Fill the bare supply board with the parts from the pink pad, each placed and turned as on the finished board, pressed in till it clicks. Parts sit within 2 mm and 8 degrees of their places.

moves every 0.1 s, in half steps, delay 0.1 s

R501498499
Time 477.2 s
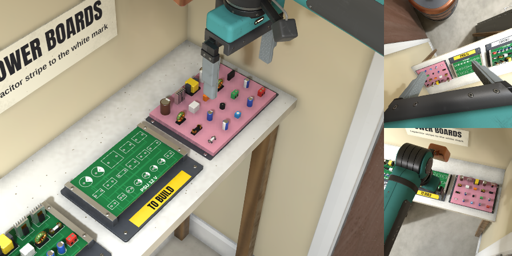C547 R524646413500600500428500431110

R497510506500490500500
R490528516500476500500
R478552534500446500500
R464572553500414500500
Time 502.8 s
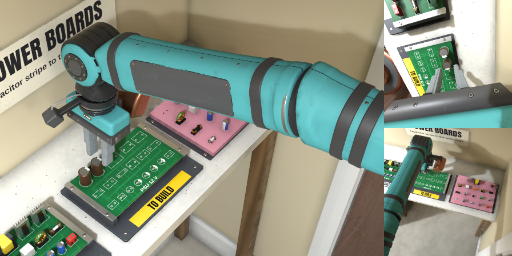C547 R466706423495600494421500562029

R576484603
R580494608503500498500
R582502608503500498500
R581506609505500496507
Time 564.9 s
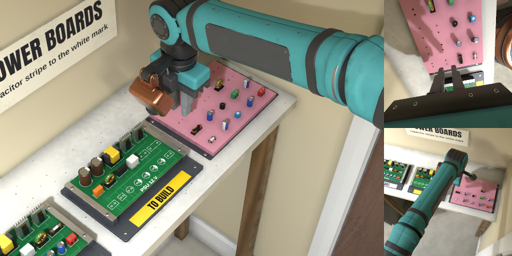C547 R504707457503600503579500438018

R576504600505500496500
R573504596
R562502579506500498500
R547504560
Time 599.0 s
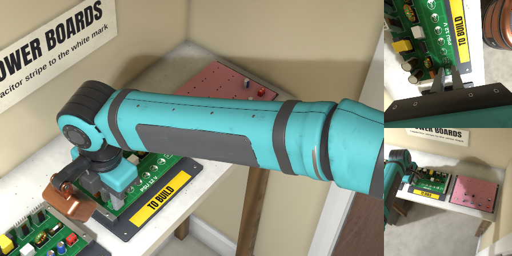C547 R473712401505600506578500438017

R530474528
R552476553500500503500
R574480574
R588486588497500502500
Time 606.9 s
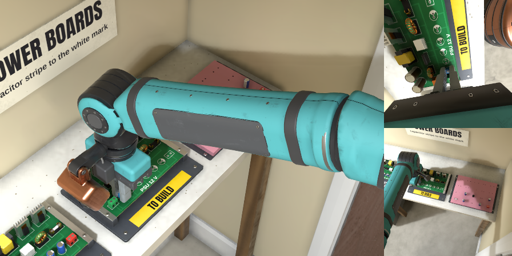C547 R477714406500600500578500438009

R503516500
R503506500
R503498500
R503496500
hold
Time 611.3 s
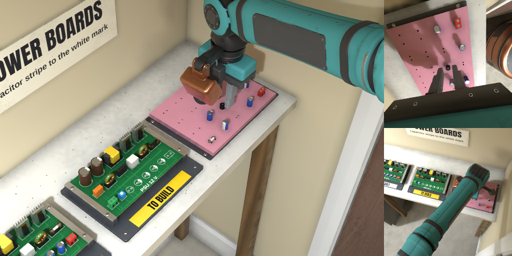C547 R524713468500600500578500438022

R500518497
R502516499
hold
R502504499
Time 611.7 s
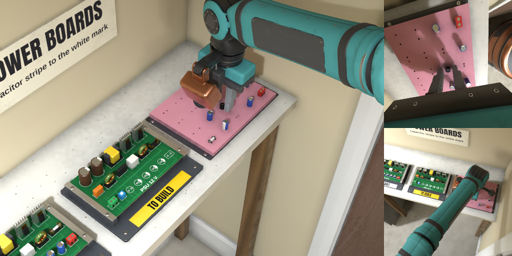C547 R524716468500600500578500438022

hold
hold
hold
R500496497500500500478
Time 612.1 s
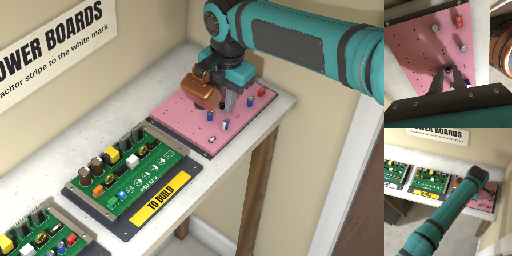C547 R524717468500600500578500438022

hold
hold
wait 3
R500486497
R499474496
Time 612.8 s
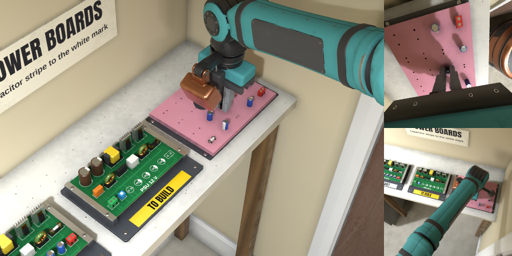C547 R524717468500600500578500438011

R490462485
R478458469
R457460442
R437464417
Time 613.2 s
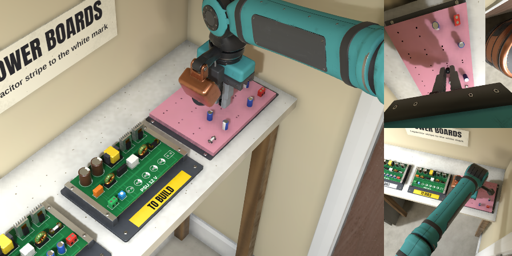C547 R523712466500600500578500438011

R425472402
R421480394
R421488394
R423494393
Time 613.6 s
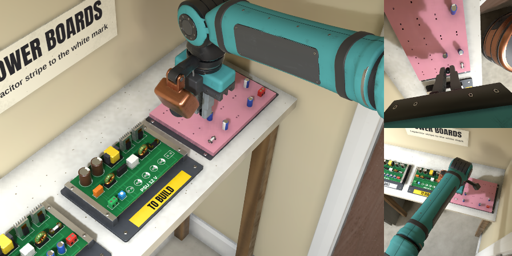C547 R511707451500600501578500438011

R424498394
R424502394
R422506396
R422508396
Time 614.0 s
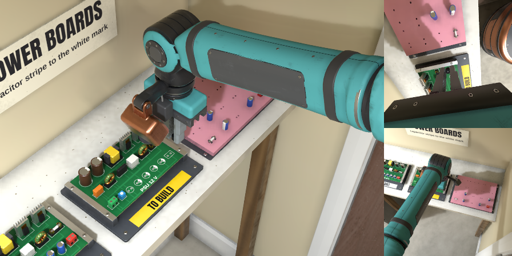C547 R498707434500600501578500438011

R426510400
R432512408
R447514427
R462514449
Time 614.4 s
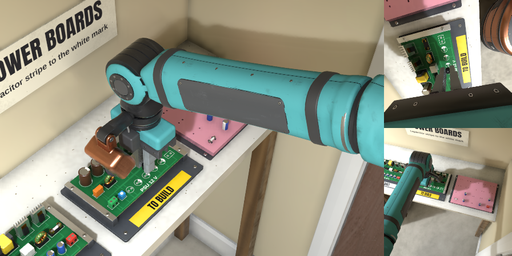C547 R485708417500600501578500438011

R480514472
R493514488
R499514496
R502512499
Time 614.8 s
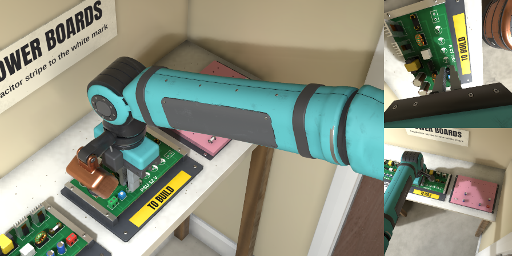C547 R480711410500600500578500438011

R503508500
hold
hold
R502498499
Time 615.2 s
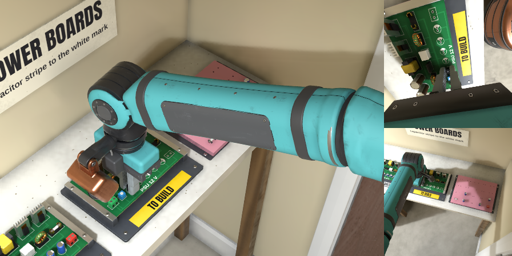C547 R480713410500600500578500438011

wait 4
R504498502
hold
hold
hold
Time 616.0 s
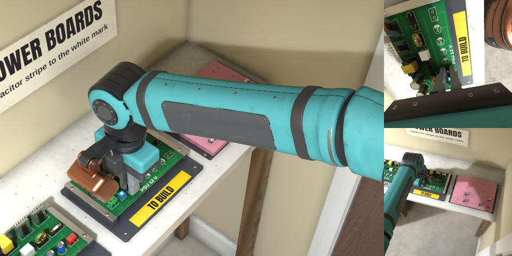C547 R480713410500600500578500438011

R502504499
R502508499
R502514499
R502518499
hold
R502516499
R502506499
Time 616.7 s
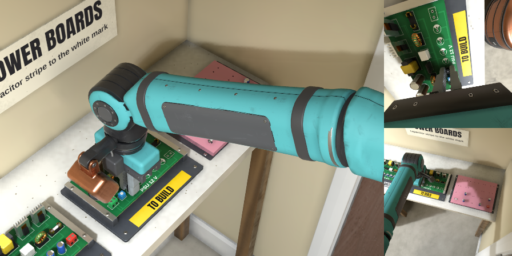C547 R480714410500600500578501438011

R502496499
R502494499
hold
hold
R502494499500500500510
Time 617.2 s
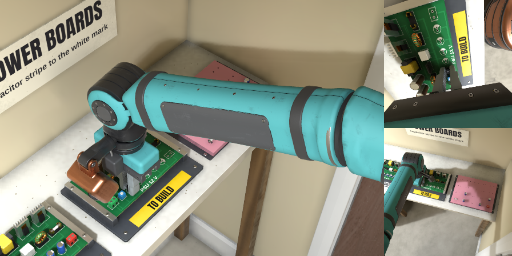C547 R480714410500600500578500438011

R502494499500500500508
hold
hold
hold
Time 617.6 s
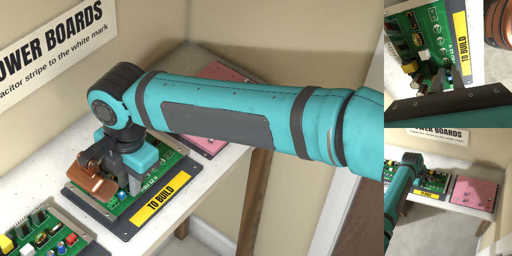C547 R480713410500600500578500438019

R503492500
R504484502
R511478514
R525478531
R546482558
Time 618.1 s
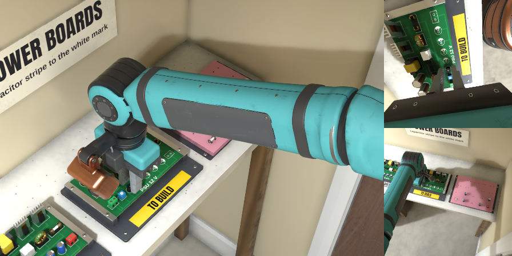C547 R481711411500600500578500438019

R565486582
R577490597
R580494605
R582496604
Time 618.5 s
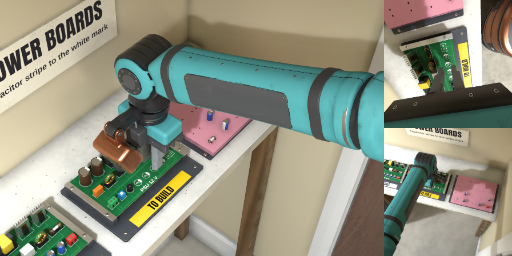C547 R491709424500600500578500438019

R582498603500500500504
R582500603
R579502603
R575504598
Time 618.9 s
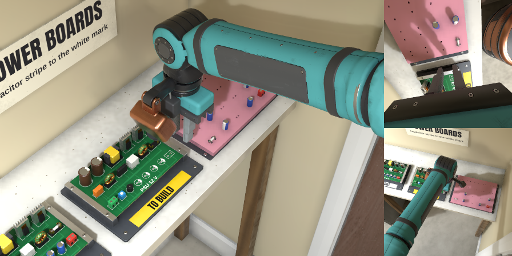C547 R504709442500600499578500438023

R569504591
R556502571
R540502550
R523500525
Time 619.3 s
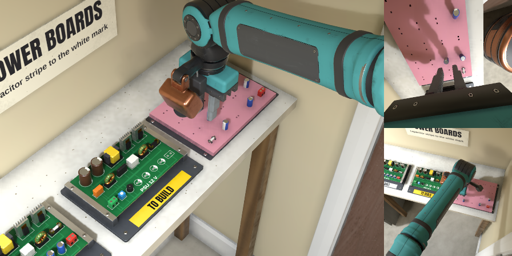C547 R515710457500600499578500438023

R511498511
hold
hold
hold
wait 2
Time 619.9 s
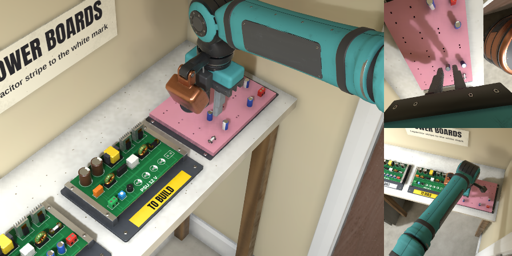C547 R517710459500600500578500438023

R500498497
R499498496
hold
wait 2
R500510500
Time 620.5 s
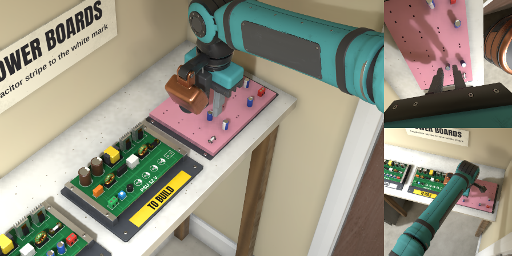C547 R517711459500600500578500438023

R500522500
R502530499
R500526497
R500516497
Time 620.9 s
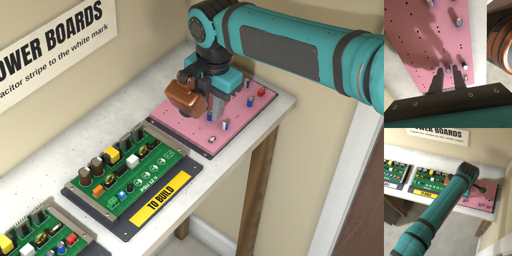C547 R517714459500600500578500438023

hold
R502500499
hold
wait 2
R500498497500500500478
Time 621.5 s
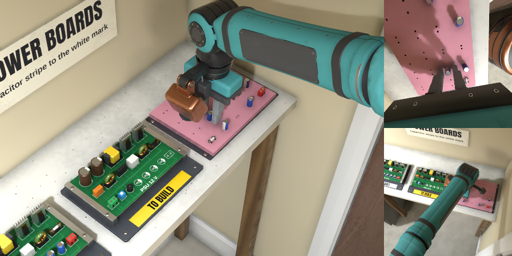C547 R517716459500600500578500438023

hold
hold
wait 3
R500490500
R499484498
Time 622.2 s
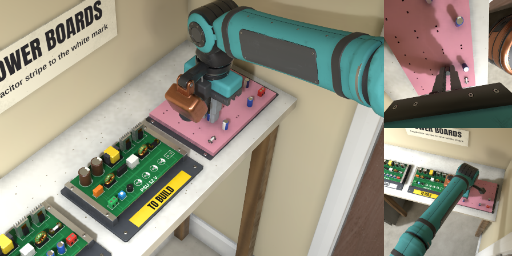C547 R517716459500600500578500438011

R492478486
R481476469
R461476444
R445476424
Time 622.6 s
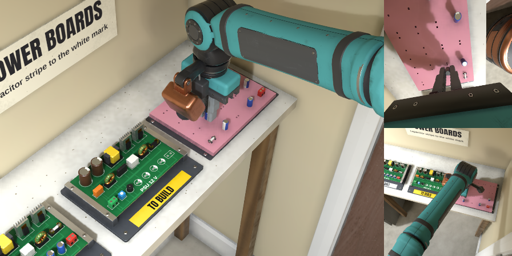C547 R515713456500600500578500438011

R434478410
R430480405
R429484403
R429488403
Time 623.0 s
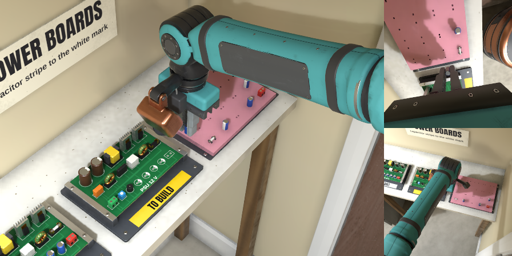C547 R504710442500600500578500438011

R430492405
R431496404
R435498409
R440502415
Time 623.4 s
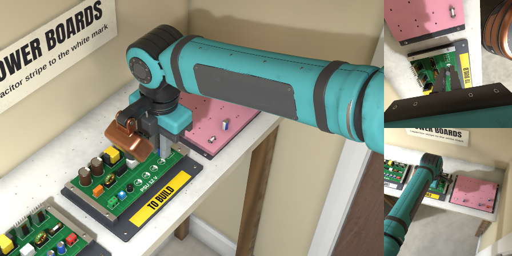C547 R492709426500600500578500438011

R452504433
R466508453
R482510474
R494512489
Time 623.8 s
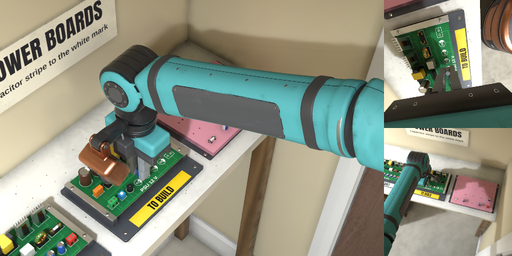C547 R484710415500600500578500438011

R500514497
R502512499
R502508499
hold
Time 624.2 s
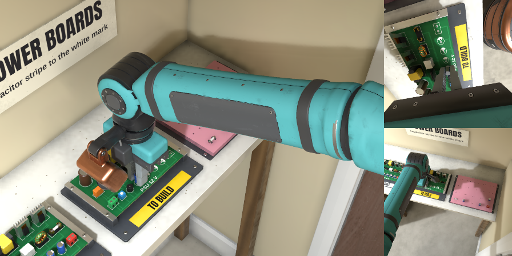C547 R483712414500600500578500438011

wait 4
R503498500
hold
R504498502
hold
hold
R502504499
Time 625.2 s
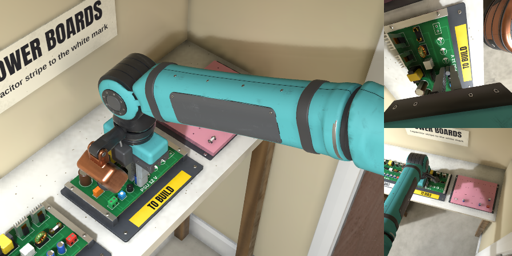C547 R483713414500600499578500438011

R502508499
R502514499
R502518499
R502518499
R502516499
R502506499
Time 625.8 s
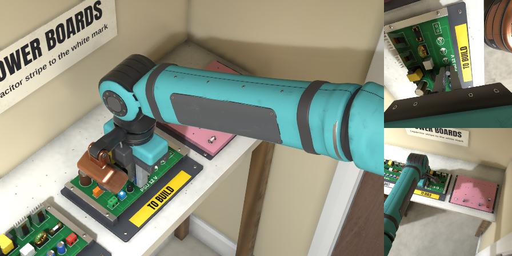C547 R483713414500600500578500438011

R502496499
R502494499
hold
hold
R502494499500500500510
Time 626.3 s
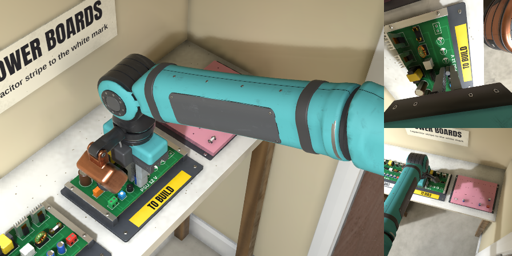C547 R483713414500600500578500438011

R502494499500500500508
hold
hold
hold
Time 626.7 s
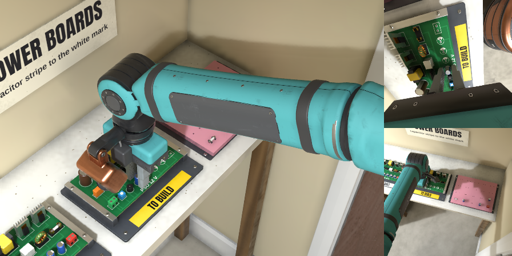C547 R483713414500600500578500438019

R503486500
R504476502
R513466510
R526466523
R550472544
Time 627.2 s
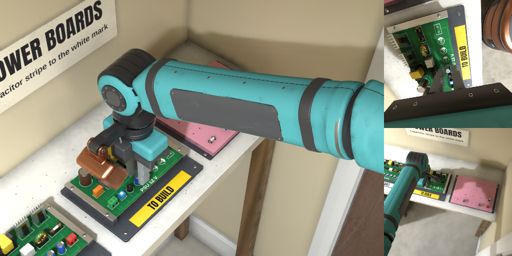C547 R484710415500600500578500438019

R572482565
R586490577
R590496582
R590502582
